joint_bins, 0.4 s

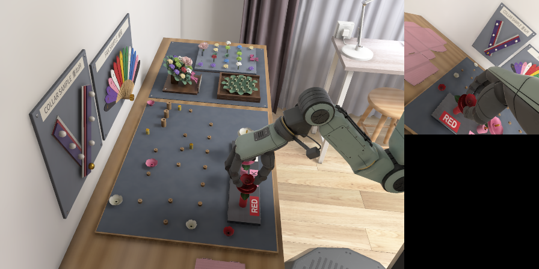R joints -34 -6 140 -3 -96 4, 409 227 130, 3 1 -100, 88 48 3, 27, tips 19 32 148, 31 79 149, 8 79 150, -13 51 69. Torso joints 619. Base. Camera 204 868 809, 37 -68 -63, -86 -50 4

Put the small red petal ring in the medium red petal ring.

128 128 128 128 128 128 66 128 124 128 128 130 128 128 130 128 128 128 128 128 128 128 128
